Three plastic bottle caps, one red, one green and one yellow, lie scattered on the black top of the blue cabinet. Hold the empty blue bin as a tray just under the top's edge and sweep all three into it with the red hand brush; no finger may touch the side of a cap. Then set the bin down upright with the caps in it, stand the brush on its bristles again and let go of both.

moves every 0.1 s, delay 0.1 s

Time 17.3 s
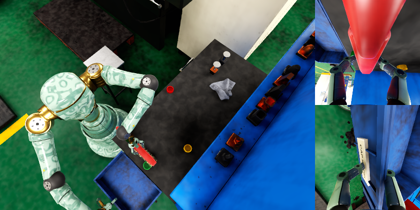C569 R444762217533587536559451564000t500495594i500504595e382717243 L476735278537586466568500573029t500520596i500480596e489681349

Rt500528476i500467449 L481499482
L486498487
L491498493
L496499498
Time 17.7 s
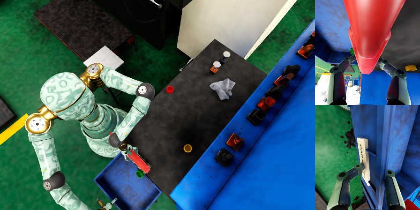C569 R444762217533587536559451564000t500495594i500504595e382717243 L469735271537586466568500573029t500520596i500480596e485681338

L499499500
hold
hold
hold
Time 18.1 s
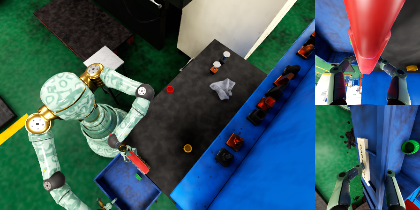C569 R444762217533587536559451564000t500495594i500503595e382717243 L468735270537586466568500573029t500520596i500480596e484681337

hold
L500498502
L501498503
hold
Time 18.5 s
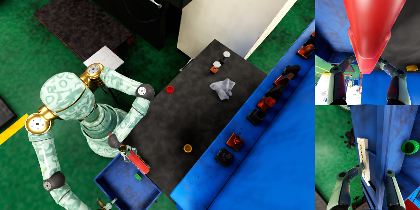C569 R444762217533587536559451564000t500495594i500503595e382717243 L468735270537586466568500573029t500520596i500480596e484681337

L501499502
hold
hold
L501493503
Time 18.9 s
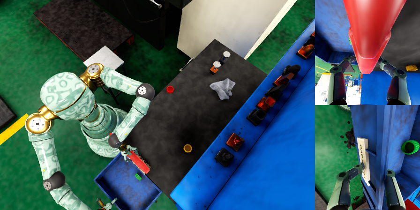C569 R444762217533587536559451564000t500495594i500503595e382717243 L469735270537586466568500573029t500520596i500480596e485681337

L504486507
L509478514500499500500
L513474521500498500500
L517479532500495500500
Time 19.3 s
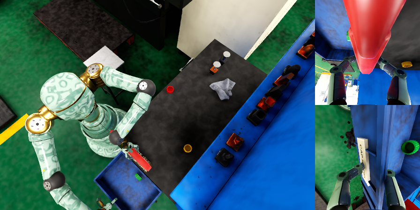C569 R444762217533587536559451564000t500495594i500503595e382717243 L472728274537586466567500574029t500520596i500480596e486678341

L519487542500491500500e509493539
L520493547500489500500e508497543
L520497549500488500500e506502545
L520499550500488500500e503506547
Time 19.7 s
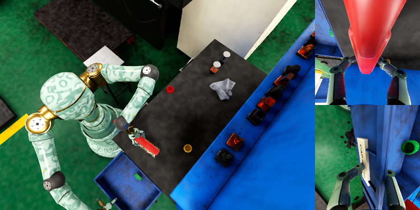C569 R444762217533587536559451564000t500495594i500503595e382716243 L480724292541586471557500582029t500520596i500480596e489675358

Re502497499 L520499550500487500500e501508549
L520498550500487500500e496510549
L520498550501488500500e492512549
R499498501500500499500 L521499551501488500500e487513549
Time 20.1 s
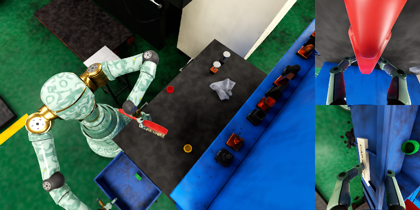C569 R444762217533587536559451564000t500495594i500503595e382716243 L490724317546587481539500592029t500520596i500480596e488680386

L521499551500487500500
L520498551500487500500
L520499550500488500500
L520499549500488500500
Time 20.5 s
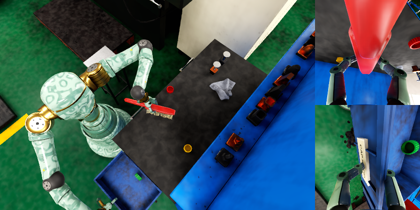C569 R444762217533587536559451564000t500495594i500503595e382716243 L498724336548587489523500597029t500520596i500480596e481686402

Rt500528477i500467448 L520498549500488499500
L520498549500488499500
L520498549501487500500
L520498550501487500500e476517517
